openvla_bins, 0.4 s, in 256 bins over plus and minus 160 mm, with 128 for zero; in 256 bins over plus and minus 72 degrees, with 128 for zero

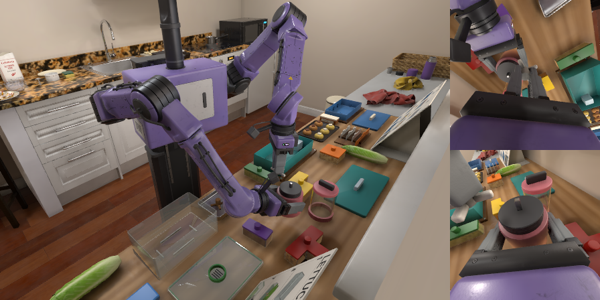R 203 151 814, 80 5 59, 52 43 -74, 83. L 163 52 794, 2 85 52, -7 -52 85, 18. Base. Camera 652, -3 -85 -52

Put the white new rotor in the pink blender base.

128 128 128 128 128 128 174 146 148 118 128 131 130 0 128 128 128
